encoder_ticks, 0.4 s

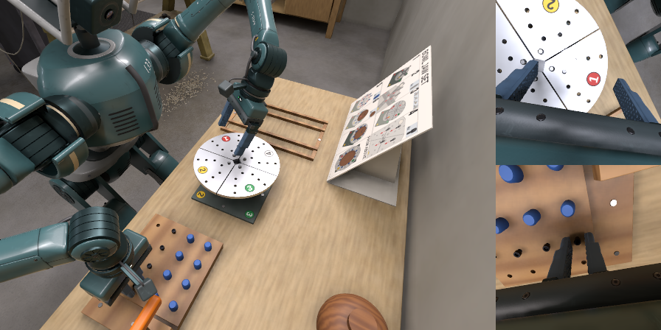R joints 128 81 -122 128 -83 91 -135, 334 -337 41, 0 0 -100, 0 -100 0, 19. L joints 138 24 -128 105 -24 66 95, 360 45 138, -28 -30 -91, -74 68 0, 106. Torso joints 256. Base. Camera 592 -429 617, -24 62 -75, 91 41 5
3503,2975,659,3499,1106,3085,510,19,3616,2326,590,3238,1779,2799,3134,106,256,0,0,2048

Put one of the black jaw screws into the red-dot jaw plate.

3503,2975,659,3500,1106,3085,511,19,3708,2481,583,3326,1628,2834,3459,106,255,0,0,2048
